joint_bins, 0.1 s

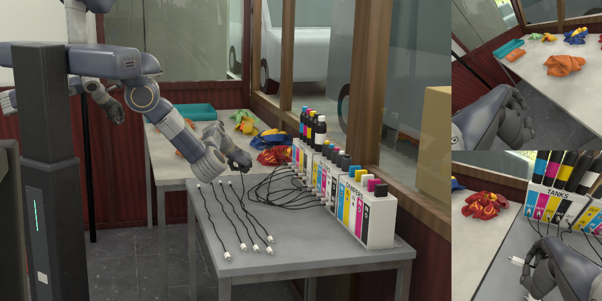R joints 48 42 -78 84 7 -68 96, 597 -232 43, 30 28 -91, 62 -79 -4, 0, tips 17 37 106, 19 53 108, 7 44 66, -9 40 59, -21 39 54. L joints 79 69 -88 123 44 -75 72, 451 267 194, 11 -23 -97, -91 -42 0, 7, tips 18 -31 106, 18 -63 108, 7 -44 74, -10 -40 66, -21 -40 59. Torso joints 607. Base. Camera -1058 -1282 692, 80 54 -28, 56 -83 0

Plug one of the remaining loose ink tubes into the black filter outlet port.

137 127 135 138 129 114 135 2 128 130 126 128 126 126 128 128 128 128 128 128 128 128 128 128 128 128 128 128 128 128 18 128 128 128 128 128 128 128 128 128 128 128 128 128 128 128 128 128 128 128
